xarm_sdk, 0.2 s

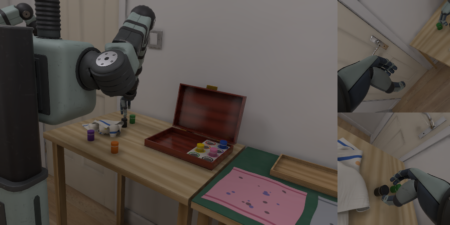R 496 35 66, 1 -1 -100, 75 67 0, 41, tips 13 12 104, 20 66 105, 5 66 105, -8 34 55. L 439 384 260, 0 0 -100, -98 20 0, 36, tips 13 -15 104, 18 -64 105, 4 -64 105, -10 -64 102. Base. Camera -525 -651 470, 87 39 -30, 43 -90 8
right.set_servo_cartesian([496.2, 35.0, 65.7, 179.9, 0.7, 131.8])
right.set_gripper_position(428)
right.move_thumb(12.6, 12.3, 103.8)
right.move_index(19.8, 65.6, 104.9)
right.move_middle(5.0, 65.5, 104.9)
right.move_ring(-8.4, 33.9, 55.2)
left.set_servo_cartesian([438.8, 383.7, 259.8, -179.8, 0.0, -101.5])
left.set_gripper_position(385)
left.move_thumb(12.9, -14.9, 104.0)
left.move_index(17.6, -64.0, 105.0)
left.move_middle(3.5, -63.9, 105.1)
left.move_ring(-10.4, -64.5, 102.2)
base.move(0.0, 0.0, 0.0)

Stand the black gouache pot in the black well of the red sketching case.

right.set_servo_cartesian([496.8, 34.4, 58.1, 179.9, 0.7, 131.8])
right.set_gripper_position(354)
right.move_thumb(12.6, 17.3, 103.8)
right.move_index(19.8, 60.6, 104.9)
right.move_middle(5.0, 61.5, 104.9)
right.move_ring(-8.4, 33.7, 55.4)
left.set_servo_cartesian([438.5, 383.7, 259.8, -179.8, 0.0, -101.5])
left.set_gripper_position(388)
left.move_thumb(13.1, -14.3, 104.3)
left.move_index(17.6, -64.5, 105.5)
left.move_middle(3.5, -63.8, 105.1)
left.move_ring(-10.4, -64.3, 102.2)
